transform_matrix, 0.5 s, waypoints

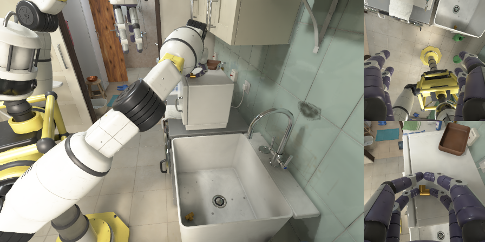R 928 92 686, 34 58 -74, 86 -51 0, 0, tips 29 -13 231, 29 10 230, -29 28 235, -29 -28 235. L 564 93 881, 0 0 -100, -16 -99 0, 202, tips 29 117 235, 29 -117 235, -29 -117 234, -29 117 235. Camera 335 -835 1059, 40 72 -57, 87 -49 0
right matrix: 0.380 0.859 0.342 0.928 0.638 -0.511 0.576 0.092 0.670 -0.001 -0.743 0.686; gripper: 0.000; thumb: 0.029 -0.013 0.231; index: 0.029 0.010 0.230; middle: -0.029 0.028 0.235; ring: -0.029 -0.028 0.235
left matrix: 0.987 -0.161 0.000 0.564 -0.161 -0.987 -0.001 0.093 0.001 0.001 -1.000 0.881; gripper: 0.202; thumb: 0.029 0.117 0.235; index: 0.029 -0.117 0.235; middle: -0.029 -0.117 0.234; ring: -0.029 0.117 0.235

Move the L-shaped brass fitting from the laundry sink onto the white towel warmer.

right matrix: 0.380 0.859 0.342 0.928 0.638 -0.511 0.576 0.092 0.670 -0.001 -0.742 0.686; gripper: 0.007; thumb: 0.029 -0.015 0.232; index: 0.029 0.013 0.232; middle: -0.029 0.014 0.230; ring: -0.029 -0.015 0.230
